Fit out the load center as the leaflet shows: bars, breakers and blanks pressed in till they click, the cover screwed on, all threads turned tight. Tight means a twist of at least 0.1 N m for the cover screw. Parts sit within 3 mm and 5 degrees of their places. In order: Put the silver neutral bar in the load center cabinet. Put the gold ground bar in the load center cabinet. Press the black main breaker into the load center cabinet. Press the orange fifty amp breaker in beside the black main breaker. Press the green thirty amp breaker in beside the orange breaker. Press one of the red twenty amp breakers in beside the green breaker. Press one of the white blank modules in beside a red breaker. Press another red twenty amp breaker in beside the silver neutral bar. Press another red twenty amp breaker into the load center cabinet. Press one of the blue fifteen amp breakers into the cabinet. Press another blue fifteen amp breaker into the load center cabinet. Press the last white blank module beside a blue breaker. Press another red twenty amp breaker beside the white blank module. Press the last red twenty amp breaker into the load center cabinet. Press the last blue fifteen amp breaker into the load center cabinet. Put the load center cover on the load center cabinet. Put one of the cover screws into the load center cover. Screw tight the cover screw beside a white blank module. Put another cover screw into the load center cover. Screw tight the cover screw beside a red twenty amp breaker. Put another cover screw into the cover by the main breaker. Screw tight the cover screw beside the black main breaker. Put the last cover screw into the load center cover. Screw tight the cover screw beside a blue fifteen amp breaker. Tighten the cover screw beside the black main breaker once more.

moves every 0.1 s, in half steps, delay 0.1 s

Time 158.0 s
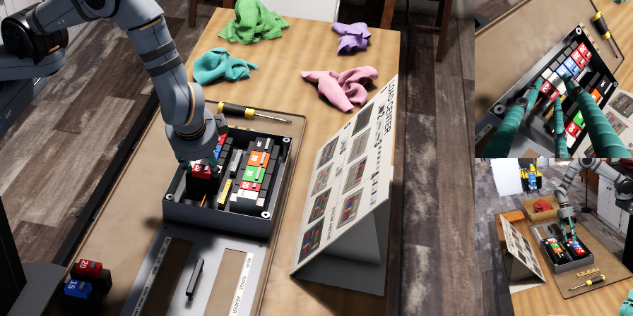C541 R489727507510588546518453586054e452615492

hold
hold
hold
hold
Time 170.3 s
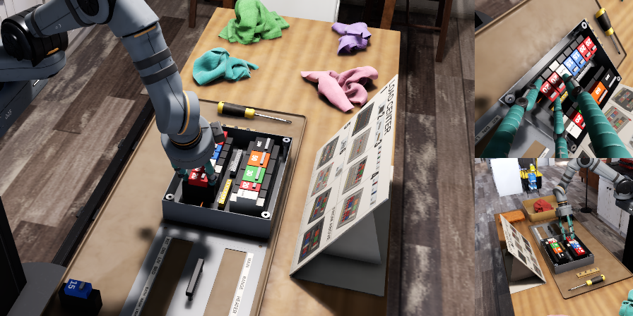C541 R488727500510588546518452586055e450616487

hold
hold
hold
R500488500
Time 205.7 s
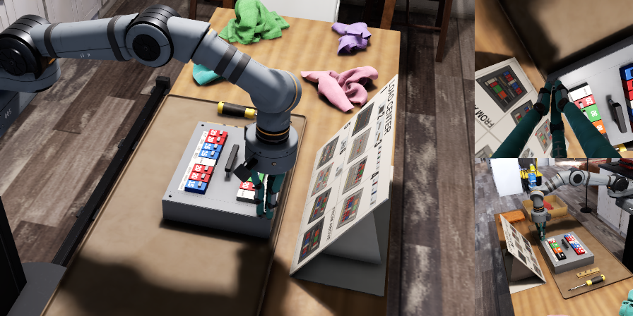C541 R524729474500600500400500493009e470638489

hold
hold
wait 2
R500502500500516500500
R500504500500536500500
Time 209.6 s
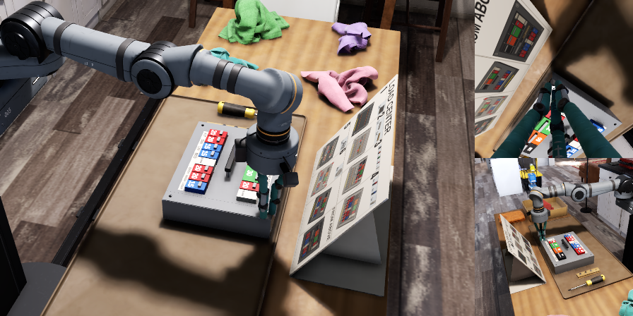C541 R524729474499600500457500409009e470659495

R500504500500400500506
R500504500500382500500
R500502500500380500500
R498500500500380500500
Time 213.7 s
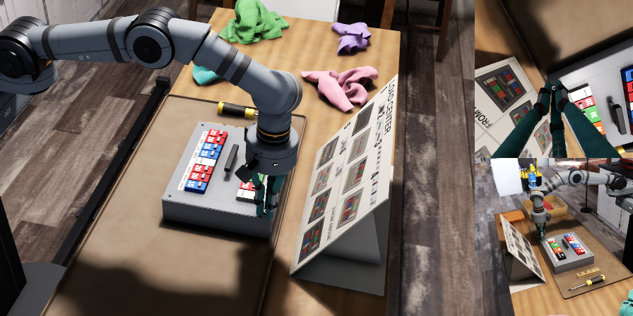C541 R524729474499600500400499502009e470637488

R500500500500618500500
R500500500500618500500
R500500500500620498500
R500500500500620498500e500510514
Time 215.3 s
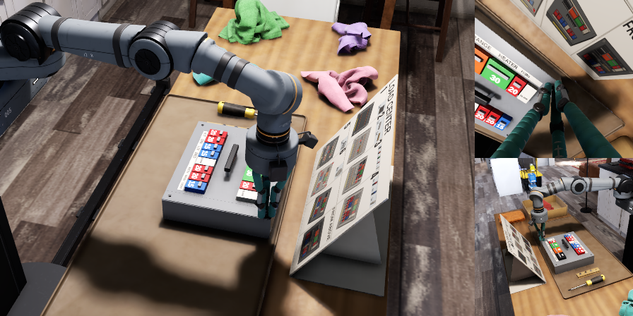C541 R524729474500600500590500455009e470648495

R500500500500618500500e500528502
R500500500500618498500
R500500500500620498500
R500500500500620500500
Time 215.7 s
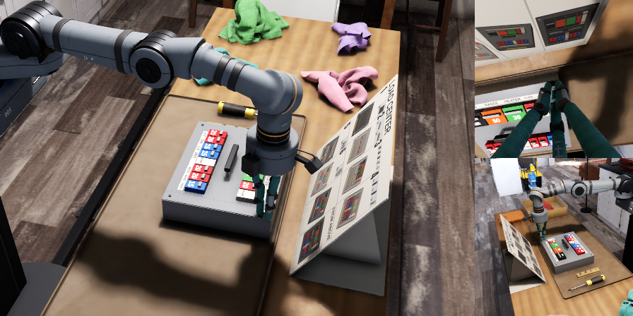C541 R524729474500600500509500400009e470655496

R500500500500592500500e502500498
R500500500500544500500
hold
hold
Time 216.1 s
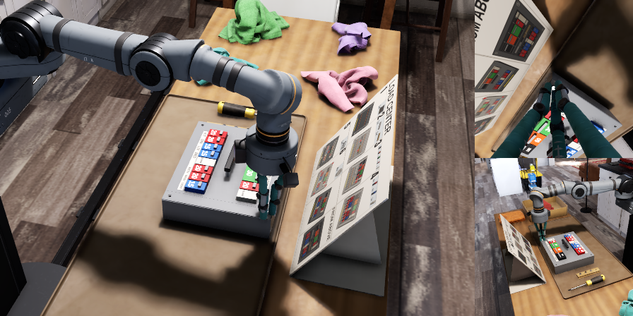C541 R524729474500600500458500409009e470655496

R500500500500450500506
R500500500500400500500
R500500500500380500500
R500500500500382500500
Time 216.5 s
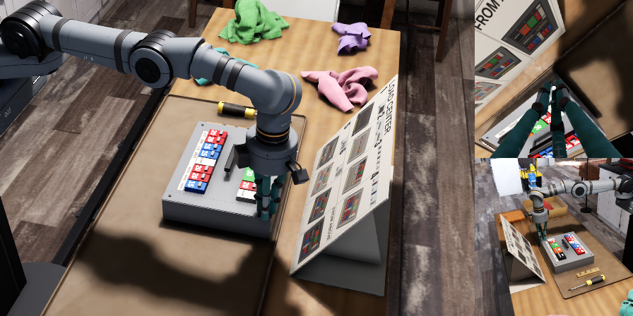C541 R524729474500600500493500400016e470653496

R500500500500380502500
R500500500500382502500e501486496
R500500500500382500500
R500500502502382500500
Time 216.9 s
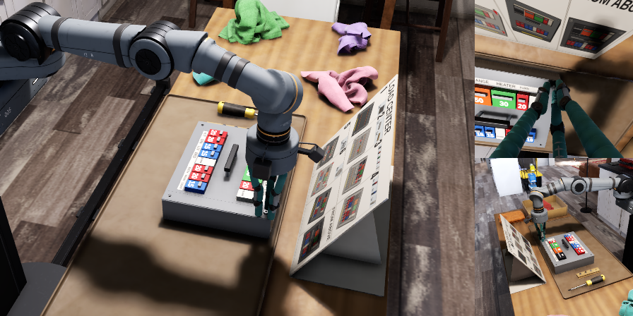C541 R524729474499600500580500440016e470647495

R500500502500380500500
R502500498500380500500
R500500500500380500500
R500500498500380502500
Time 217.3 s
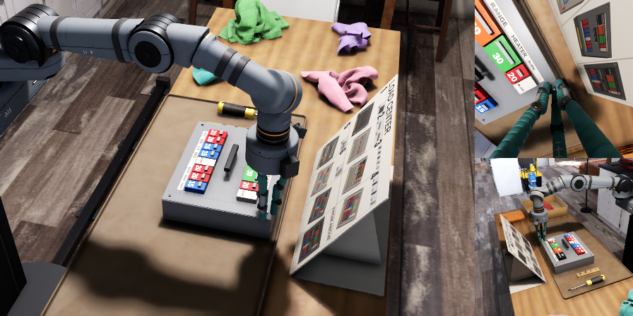C541 R524729474500600500599500514016e470643494

R500500498500382502500
R500500500502382500500
R500500502502382500500
R498500502500382500500
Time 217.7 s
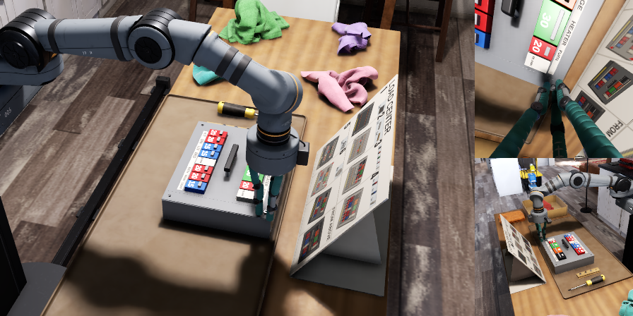C541 R524729474500600500540500591016e470639491

R500500500500380502500
R500500498500380502500
R500500498500382500500
R500500500500382500500
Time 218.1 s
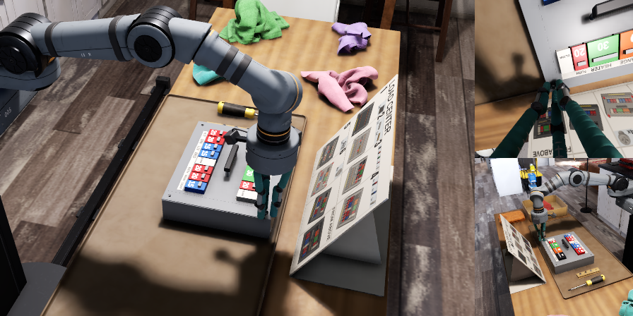C541 R524729474499600500464500593016e470638489

R500500502500380502500
R500500500500380502500
R500502500502380502500
R500502500502382500500
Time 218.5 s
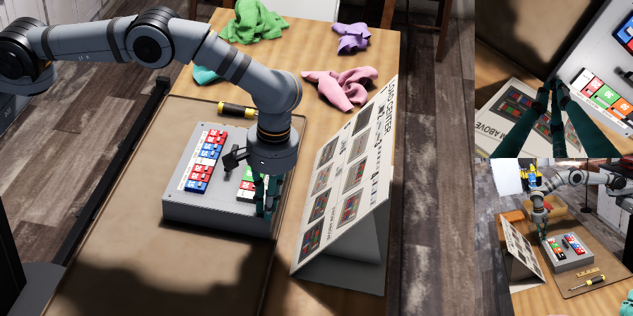C541 R524729474499600499402499518016e470638487

R500500500500382500500
R498500502500390500500
R500500500500432500500
R500500500500476500500
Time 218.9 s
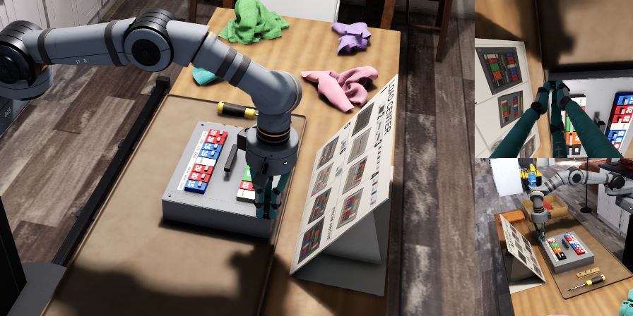C541 R524729474500600500419500441016e469638486

R500500498500496500500
hold
hold
R500500500500500500492
hold
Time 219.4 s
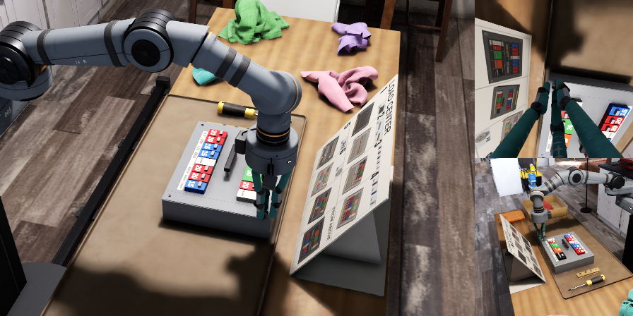C541 R524729474500600500422500437016e469638485

hold
R502502500
hold
hold
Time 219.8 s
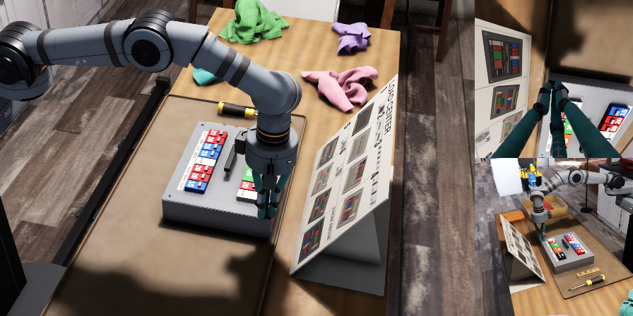C541 R524729474499600500422500437010e469638485

R502502500500508500497
R502502500500550500497
R502502500500596500497
R502502500500616500500
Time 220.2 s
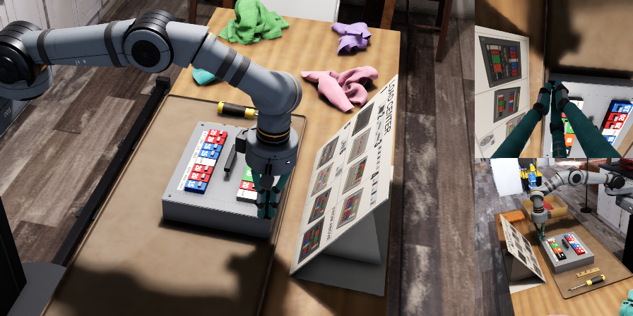C541 R524729474499600500414499449009e470638486

R502502502500618498500
R502502502498620498500e503494518
R502502500500620500500
R502500500500618500500
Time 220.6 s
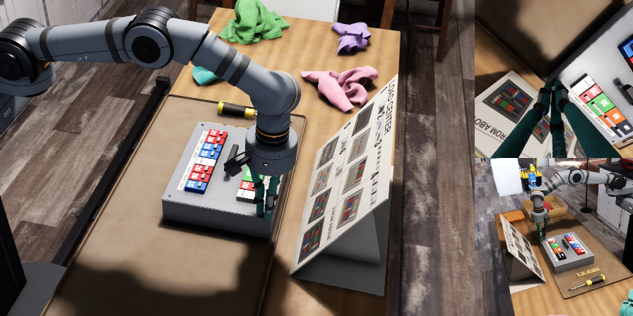C541 R524729474500600500411500545009e470637488

R502500500500618500500
R502500500500618500500
R502500502500620498500
R502500500500620498500
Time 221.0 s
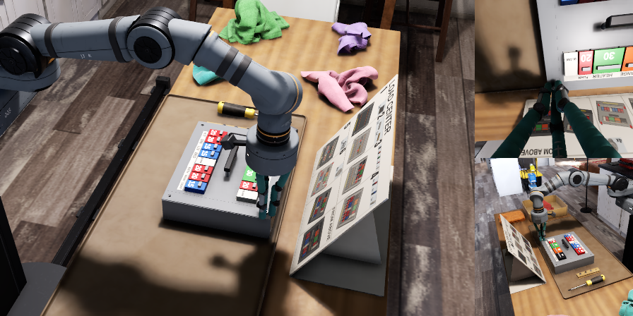C541 R524729474499600500479500598009e470638490

R502500500500618500500
R502500500500620500500e500516512
R502500500498620498500
R502500500498618498500
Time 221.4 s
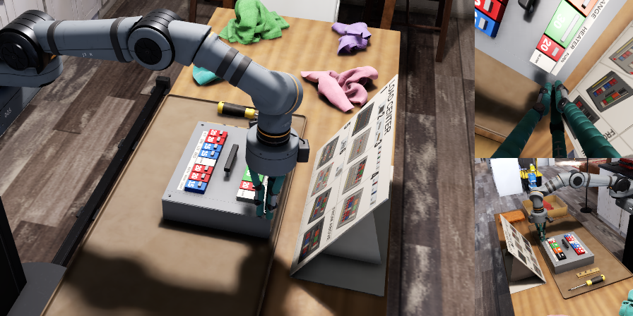C541 R524729474499600500555500584009e471641491

R502500500500620498500
R502500500500620500500
R500500500500620500500
R500500500500618498500e498524510
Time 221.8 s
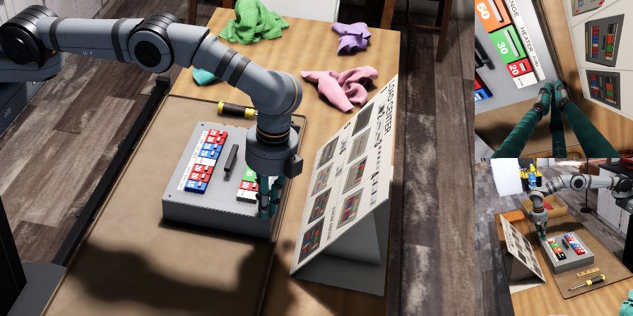C541 R524729474499600500600501498009e470644493

R500500500498620498500
R500500500498620500500
R500500500500618500500
R500500500500620500500
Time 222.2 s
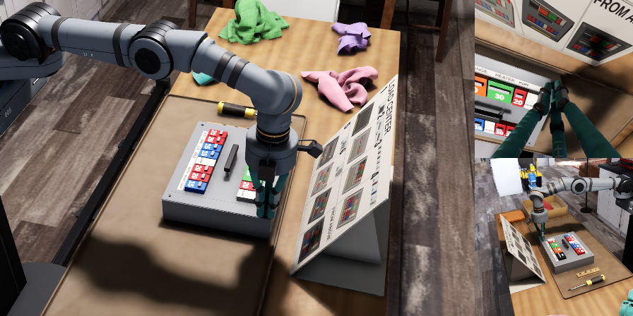C541 R524729474499600500570500428009e470648495

R500500500498620500500
R500500500498620500500
R500500500498610500500
R500500500500570500500
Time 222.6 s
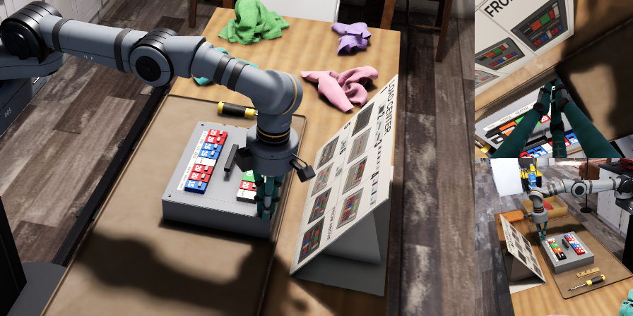C541 R524729474499600500477500403009e470654496

hold
R500500500500504500500
hold
hold
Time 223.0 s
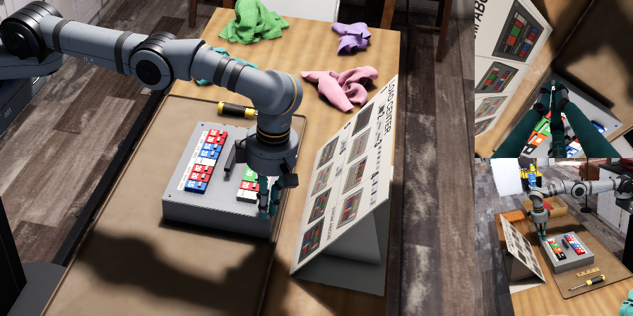C541 R524729474499600500457500410009e470654495

R500500500500450500506e496496503
R500500500500400500500
R500500500500382500500
R500500500500380500500
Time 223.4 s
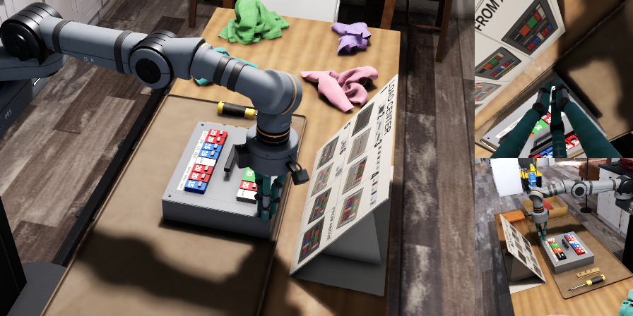C541 R524729474499600500492500400014e470653495

R500500500500380500500
R500500502500380500500
R500500502500380500500e504486497
R500500500500382500500
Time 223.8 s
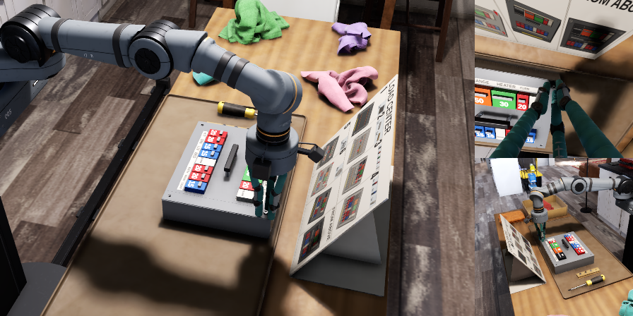C541 R524729474500600500574500432016e470647495

R500500500500380500500
R500500500500380502500
R500500498500382502500
R500500498500382500500
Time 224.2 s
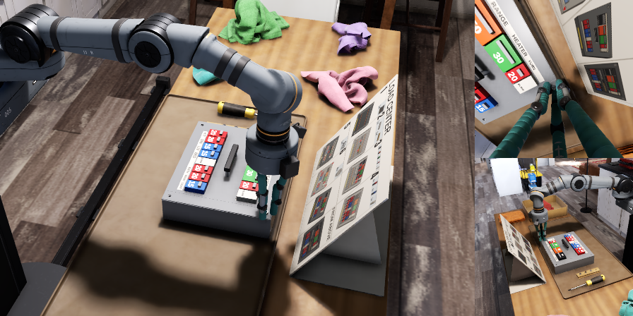C541 R524729474499600499597501526016e470642493

R500500500502382500500
R500500502502380500500
R500500500500380500500
R500500498500382500500
